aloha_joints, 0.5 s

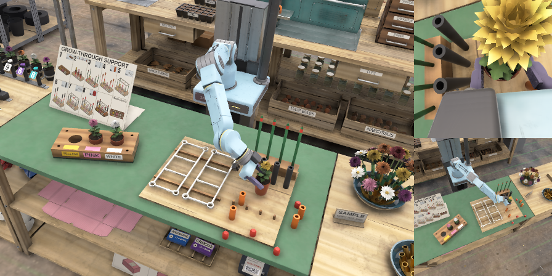R joints -9 68 31 63 28 48 -115, 671 414 94, -1 83 -56, 100 1 -1, 57. Torso joints 519. Base. Camera 1698 563 1064, -73 -28 -63, -40 92 5
[-0.151, 1.191, 0.537, 1.096, 0.481, 0.830, -1.999, 0.79, 0.519, 0.000, 0.000, 0.000]

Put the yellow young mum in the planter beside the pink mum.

[-0.150, 1.193, 0.540, 1.096, 0.479, 0.829, -2.000, 0.76, 0.535, 0.000, 0.000, 0.000]
